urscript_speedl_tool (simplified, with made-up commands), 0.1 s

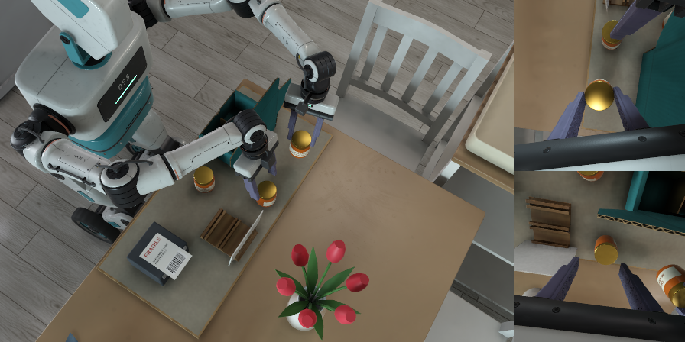R 59 1284 554, 16 98 -11, 53 1 85, 76. L 164 1260 680, -6 98 -19, -95 0 31, 53. Base. Camera 1428, 3 91 42, 100 -3 0

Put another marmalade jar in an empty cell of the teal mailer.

right: speedl(in_tool([-0.003, 0.012, 0.008, 0.01, -0.02, 0.04]), a=5)
right: rq_move(104)
left: speedl(in_tool([0.004, -0.001, -0.015, 0.00, 0.00, 0.00]), a=5)
left: rq_move(171)
set_base([0.000, 0.000, 0.00])
